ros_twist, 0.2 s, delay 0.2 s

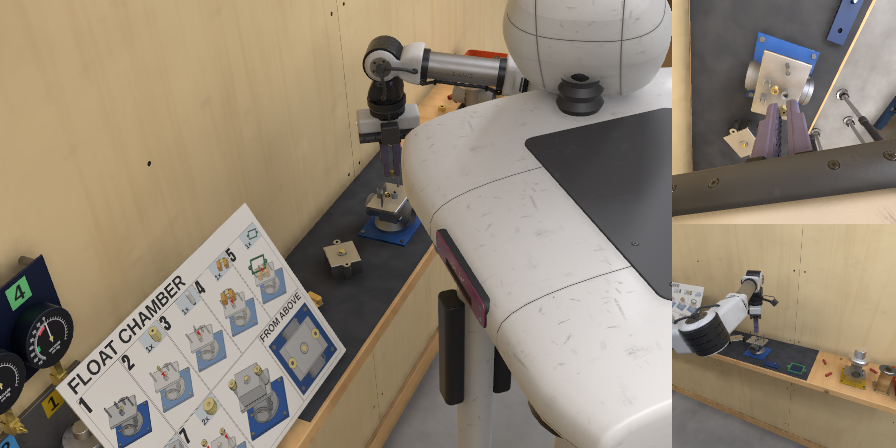R 694 89 134, -1 0 -100, -21 -98 0, 8. Base. Camera -643 448 1004, 80 -14 -58, -25 -96 -10

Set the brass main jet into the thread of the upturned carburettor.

twist: {linear: {x: -0.001, y: -0.004, z: -0.066}, angular: {x: 0.00, y: 0.00, z: 0.00}}
gripper: {position: 0.000}
cmd_vel: {linear: {x: 0.000, y: 0.000}, angular: {z: 0.00}}
